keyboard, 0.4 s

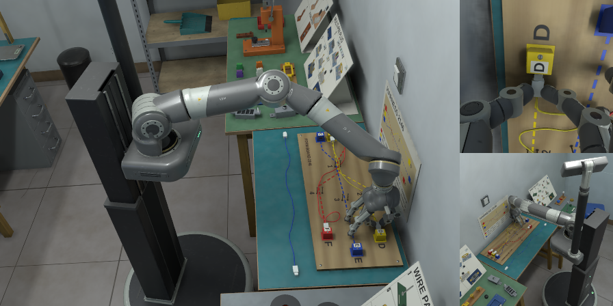R 357 1283 976, 4 100 0, -100 4 0, 8, tips 0 -16 174, 30 95 176, 0 16 177, -30 95 176. Base. Camera 2130, -7 68 73, 99 11 0

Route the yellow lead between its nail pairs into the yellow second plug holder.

> s7 l1 x8
